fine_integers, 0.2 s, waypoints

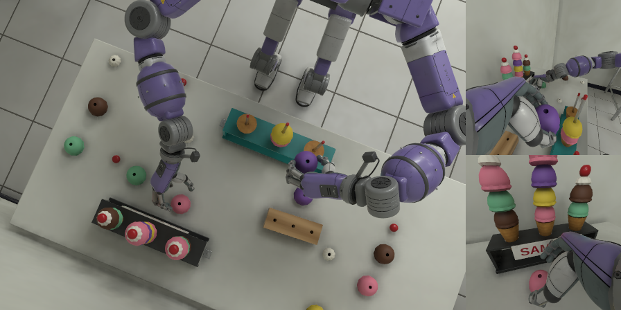R 683 -158 818, 29 49 -82, 87 -50 0, 66, tips 15 6 124, 23 87 125, 7 88 125, -10 40 66. L 497 124 1040, -45 -36 -82, -63 78 0, 50, tips 15 -14 124, 24 -78 125, 6 -80 125, -10 -43 56. Base. Camera 695 16 2256, -12 -5 -99, -37 93 0
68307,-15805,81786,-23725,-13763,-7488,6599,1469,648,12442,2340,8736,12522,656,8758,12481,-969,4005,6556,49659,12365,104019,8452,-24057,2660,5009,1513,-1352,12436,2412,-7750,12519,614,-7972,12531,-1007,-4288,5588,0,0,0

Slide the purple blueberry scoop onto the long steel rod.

68299,-15792,81790,-23722,-13764,-7491,6623,1474,624,12442,2338,8751,12522,653,8761,12478,-971,4004,6565,47914,8913,107447,7284,-24388,2273,3525,1601,-2639,12312,2324,-7254,12488,607,-7399,12384,-1004,-4250,5622,8,11,0
